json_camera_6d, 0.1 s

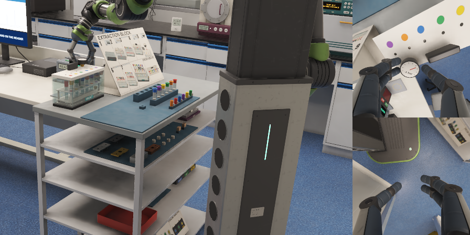R 362 195 1696, -6 94 33, -32 -33 89, 39, tips 0 -29 145, 12 28 147, -12 28 147. L -419 -256 1869, -7 94 33, -80 15 -59, 43, tips 0 30 146, 12 -29 147, -12 -30 147. Base. Camera 1435, 7 -94 -33
{"right": {"position": [0.362, 0.195, 1.696], "rotation": [-0.947, 0.048, -0.318, -0.315, -0.334, 0.888], "gripper": 0.039, "thumb": [0.000, -0.029, 0.145], "index": [0.012, 0.028, 0.147], "middle": [-0.012, 0.028, 0.147]}, "left": {"position": [-0.419, -0.256, 1.869], "rotation": [0.600, 0.309, -0.738, -0.796, 0.147, -0.587], "gripper": 0.043, "thumb": [0.000, 0.030, 0.146], "index": [0.012, -0.029, 0.147], "middle": [-0.012, -0.030, 0.147]}, "base": [0.000, 0.000, 0.000]}

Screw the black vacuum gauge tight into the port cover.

{"right": {"position": [0.362, 0.195, 1.696], "rotation": [-0.947, 0.049, -0.318, -0.315, -0.334, 0.888], "gripper": 0.040, "thumb": [0.000, -0.029, 0.146], "index": [0.012, 0.028, 0.147], "middle": [-0.012, 0.028, 0.147]}, "left": {"position": [-0.419, -0.256, 1.869], "rotation": [0.592, 0.309, -0.744, -0.803, 0.144, -0.579], "gripper": 0.041, "thumb": [0.000, 0.028, 0.146], "index": [0.012, -0.027, 0.147], "middle": [-0.012, -0.027, 0.147]}, "base": [0.000, 0.000, 0.000]}
